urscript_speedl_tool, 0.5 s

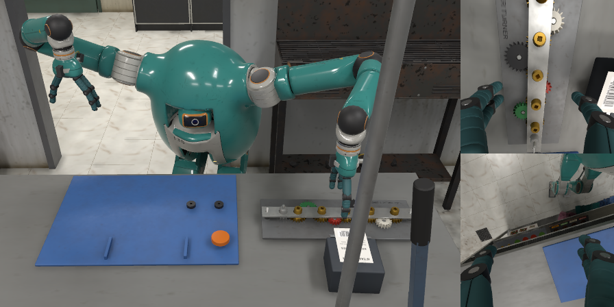R -481 691 1299, 0 100 0, 97 0 -25, 126, tips 0 -75 146, 12 74 147, -12 74 147. L 296 818 989, -1 100 -5, -2 -5 -100, 110, tips 0 64 146, 12 -63 147, -12 -63 147. Base. Camera 902, 0 56 83, 100 0 0

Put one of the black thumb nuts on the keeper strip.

speedl(in_tool([0.000, 0.000, 0.000, 0.00, 0.00, 0.00]), a=5) # right
rq_move(0) # right
set_thumb([0.000, 0.000, 0.000]) # right
set_index([0.000, 0.000, 0.000]) # right
set_middle([0.000, 0.000, 0.000]) # right
speedl(in_tool([-0.245, -0.024, -0.017, 0.03, 0.01, -0.14]), a=5) # left
rq_move(95) # left
set_thumb([0.000, -0.019, -0.001]) # left
set_index([0.000, 0.038, -0.001]) # left
set_middle([0.000, 0.040, -0.001]) # left
set_base([0.000, 0.000, 0.000])
